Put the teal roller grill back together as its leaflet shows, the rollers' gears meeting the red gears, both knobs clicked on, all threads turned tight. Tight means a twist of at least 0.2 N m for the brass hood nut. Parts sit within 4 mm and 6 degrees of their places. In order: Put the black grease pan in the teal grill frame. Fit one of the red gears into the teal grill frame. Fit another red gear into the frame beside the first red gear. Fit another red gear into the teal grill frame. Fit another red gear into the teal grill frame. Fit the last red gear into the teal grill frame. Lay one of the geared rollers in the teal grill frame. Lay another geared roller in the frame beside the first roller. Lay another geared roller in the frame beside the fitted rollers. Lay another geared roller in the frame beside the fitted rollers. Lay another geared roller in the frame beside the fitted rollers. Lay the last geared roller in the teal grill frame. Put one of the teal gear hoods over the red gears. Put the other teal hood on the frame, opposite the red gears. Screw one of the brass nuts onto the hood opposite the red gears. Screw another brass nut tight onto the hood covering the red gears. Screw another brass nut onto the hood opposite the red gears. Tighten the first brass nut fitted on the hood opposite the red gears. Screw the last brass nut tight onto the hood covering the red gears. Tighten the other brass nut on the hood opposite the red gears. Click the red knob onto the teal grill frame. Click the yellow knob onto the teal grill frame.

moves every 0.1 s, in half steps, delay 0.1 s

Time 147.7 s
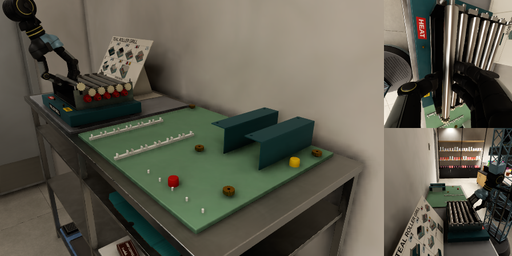C521 R379557538534591525570458557020t500477676i530520678m500520678r470521678e358380540

R494522495521500479500
R491520495524500470500
R493516496524500470500
R498510496517500478500
R501504496511500488500t500510496m500496499r500495498
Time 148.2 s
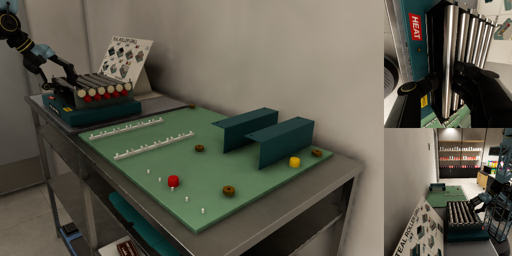C521 R378562537551576540560435548020t500477676i530520678m500520678r470520678e341398543

hold
hold
hold
R500500500t500505498i500497499m500498499r500497499
R498498499t500500501i500499500m500499500r500500501
Rt500499500i500501500m500501500r500501500
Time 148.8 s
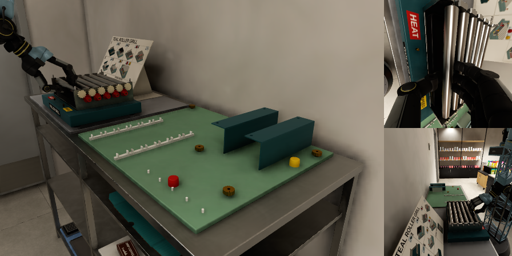C521 R378562537552574542558433546021t500476676i530520678m500521678r470520678e340400543

hold
Rt500500499i500502500m500502500r500501499
Rt500499500i500502500m500502500r500502500
Rt500499500r500501500
R498498499t500496500i500505500m500504500r500504500
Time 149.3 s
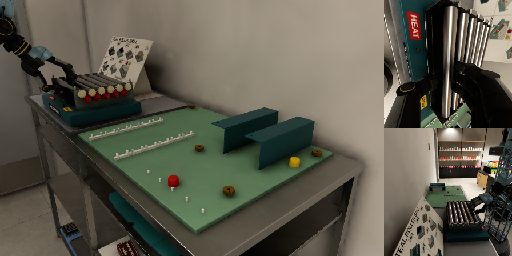C521 R378562537552574542558433546024t500475676i530522678m500523678r470522678e339400543

R497494497t500492500i500508500m500508500r500508500
R491480489t500489500i500511500m500511500r500511500
R486464482t500488500i500512500m500512500r500512500
R497444473500502503500t500488500i500512500m500512500r500512500
R518430468502506507500t500488500i500511500m500512500r500512500e522430487
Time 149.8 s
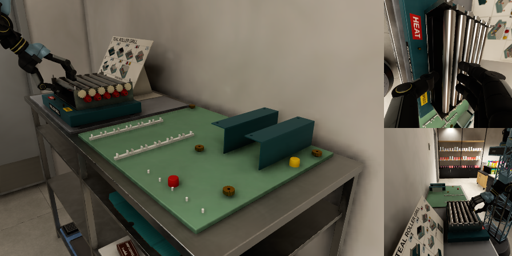C521 R376556535552575542558433546048t500463676i530535678m500535678r470534678e339393542

R550438464504514514500i500508500m500508500e550432488
R574456461504522520500
R593470462506528527500e625448488
R612478457508538534500e629446480
R616484456507544538500e621448471
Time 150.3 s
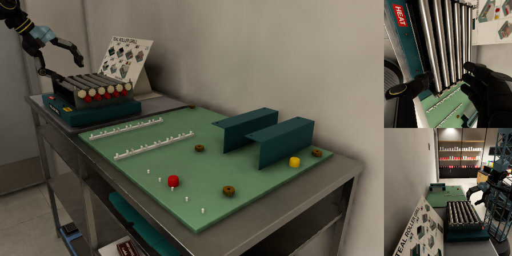C521 R392544525546581537576443532067t500454676i530544678m500544678r470544678e362377538

R595490461505542534500e613454469
R575494470503536527500
R564496476501532523500
R564496476501532523500
R567496476501532523500
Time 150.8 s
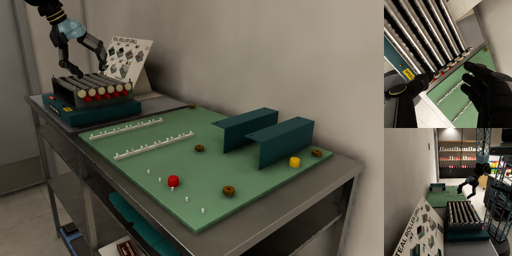C521 R413542517534590526594465500067t500454676i530544678m500544678r470544678e393367528

R568496474500534524500
R568496474499536523500
R571496474499538523500
R576498471497540524500
R583498469496542526500
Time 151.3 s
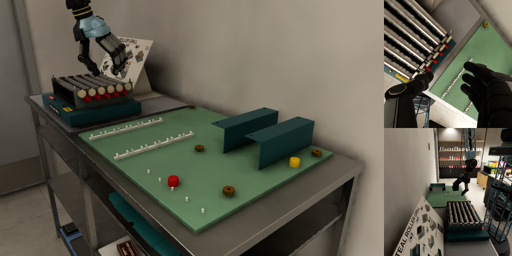C521 R431542510522596517594484469067t500454676i530544678m500544678r470544678e422359508

R596500464494546524500
R607500461492550525500
R619500456490550523500
R627500452490548520500
R631502448492536515500
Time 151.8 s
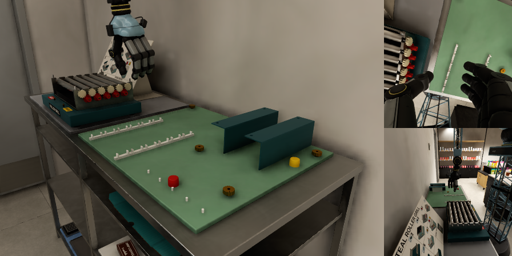C521 R457542500506600504574499433067t500454676i530544678m500544678r470544678e443358485

R631502448495522509500
R631504448496510505500
R631504448e551530436
R631506448
R633506446
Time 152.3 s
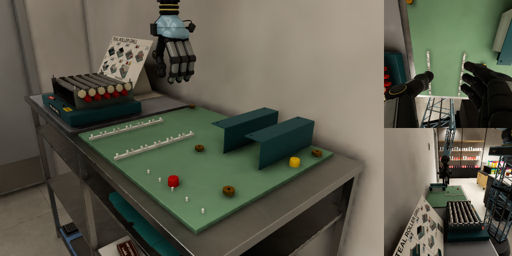C521 R491543486499600500564500423067t500454676i530544678m500544678r470544678e457365469

R630508447
R631510448
R628516448
R626522448
R612538455
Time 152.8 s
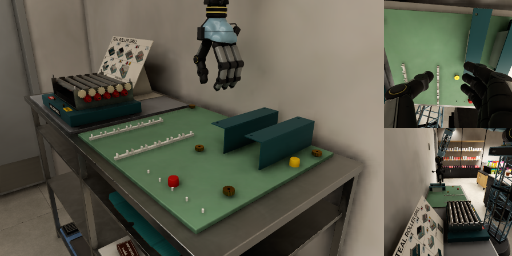C521 R525546473499600500564501423067t500454676i530544678m500544678r470544678e468380455

R593554464
R561562476
R532558488
R508542497
R500522500
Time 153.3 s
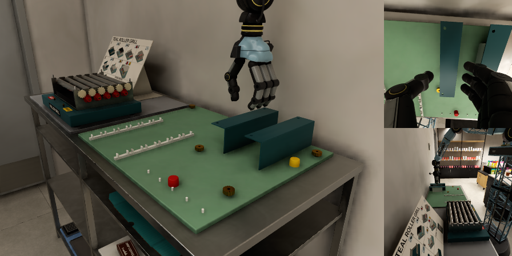C521 R543559465499600500564501423067t500454676i530544678m500544678r470544678e474399450

hold
hold
R499500502
hold
hold
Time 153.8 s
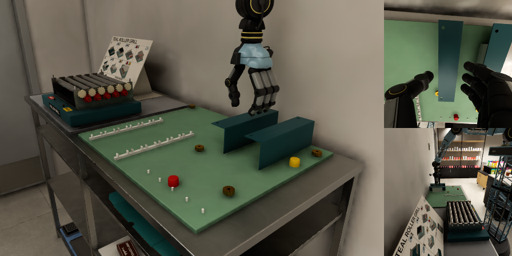C521 R543561465500600500564500423067t500454676i530544678m500544678r470544678e474400451

hold
R500502500
R500508500
R500522503e504520493
R502534504
R500538503
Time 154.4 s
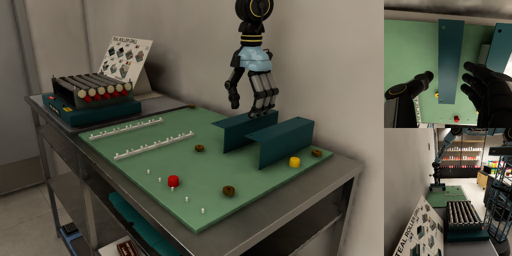C521 R543565466500600500564500423067t500454676i530544678m500544678r470544678e475404450

R500532503
R500518500
R500508500
R500502500
hold
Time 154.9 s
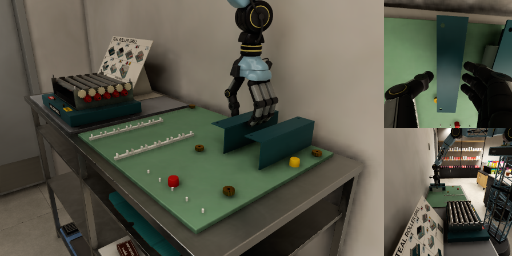C521 R543570466500600500564500423067t500454676i530544678m500544678r470544678e475408450

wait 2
Rt500502500i500498500m500498500r500499500
Rt500505500i500495500m500495500r500495500
hold
Rt500505500i500495500m500495500r500495500
Rt500505500i500495500m500495500r500495500
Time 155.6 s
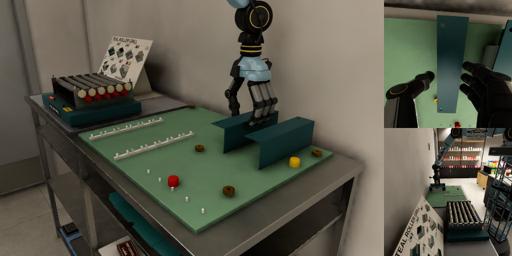C521 R543570466500600500564500423060t500457676i530540678m500540678r470540678e475408450

Rt500505500i500495500m500495500r500495500
Rt500501500i500499500m500499500r500501500
Rt500506498i500498499m500498499r500498499
Rt500515497i500494499m500494499r500494499
Rt500521494i500490498m500490498r500490498
Rt500519495i500490498m500490498
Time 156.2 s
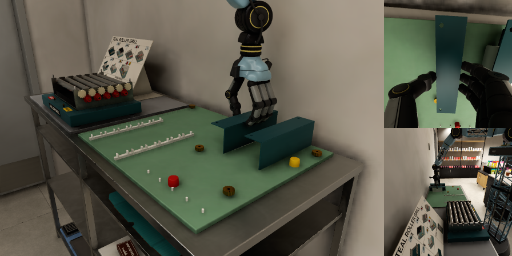C521 R543570466500600500564500423051t500463675i530537678m500537678r470537678e475408450

R500498500t500519495i500488498m500488498r500489498
R500492500t500517496
R501478498t500516496i500489498m500489498r500490499
R501456498t500515496i500490498m500490498r500491499
R503428497t500514497m500491499r500492499
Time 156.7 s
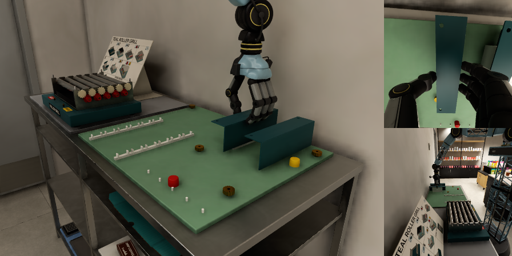C521 R543566466500600500564500423050t500463675i530536678m500536678r470537678e475404450

R500404497i500492498
R490392502t500513497m500492498
R472398510500500500500m500492498r500493498
R439428526t500512498i500493499r500493499
R408458541m500493499
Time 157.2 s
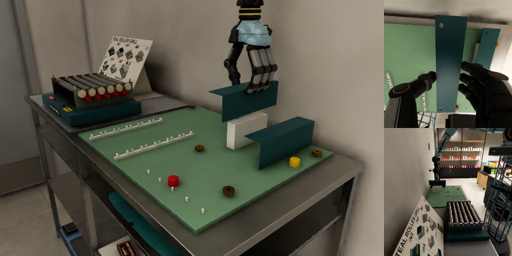C521 R538543468501600501564500423051t500462676i530536678m500536678r470537678e469381451

R386486551
R377496555
R372502555e464458553
R372502555t500511498r500494499e462462555
R373502556i500494499m500494499e460468558
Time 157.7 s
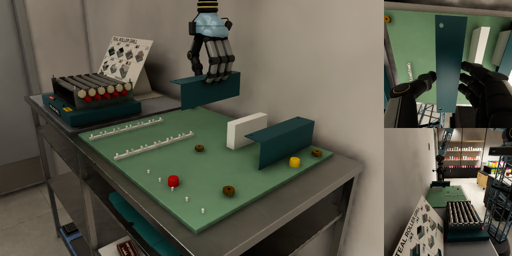C521 R507541481501600500564500423051t500462676i530536678m500536678r470537678e460367465

R372504558t500510498e457474564
R373502556r500495499e453476565
R372502555e452480567
R372502555
R373502556499502502500
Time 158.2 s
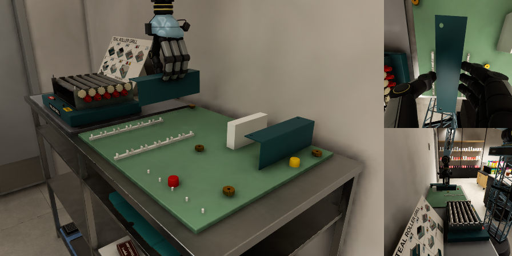C521 R474542496501600500564500423051t500462676i530536678m500536678r470537678e447361482

R373504556
R373504556
R372502555
R376504553
R387510550
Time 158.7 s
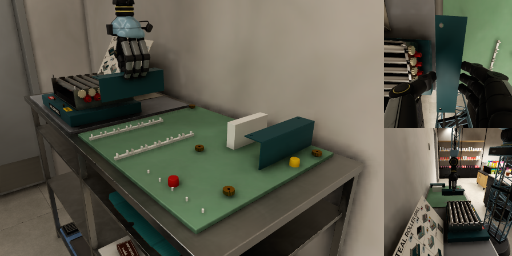C521 R438544511500600500563500422051t500462676i530536678m500536678r470537678e430359501

R406520543
R437532527
R466536515
R488526505
R497512500
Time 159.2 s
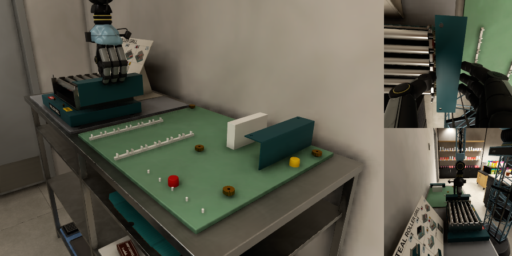C521 R426551516500600499563500422051t500462676i530536678m500536678r470537678e423366511

R500502500
hold
hold
hold
R498498499501500498500
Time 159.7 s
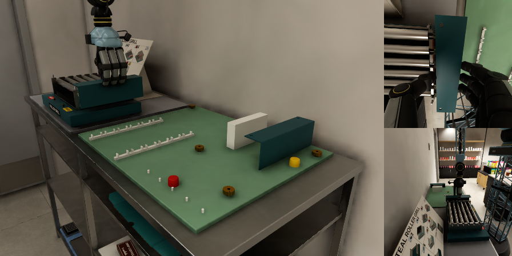C521 R426552517500600500563500422051t500462676i530536678m500536678r470537678e424367511

hold
hold
hold
R500498503
R498500506
R490500515497500500500
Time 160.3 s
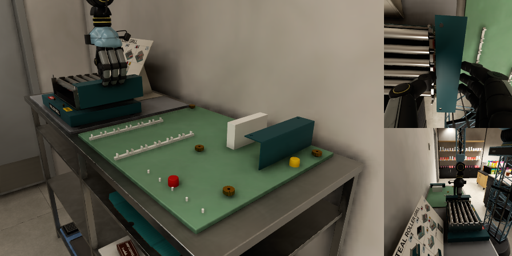C521 R426552517500600500563500422051t500462676i530536678m500536678r470537678e423367511

R480502523497502500500
R479504527
R484508521
R494512510498500499500
R497514503
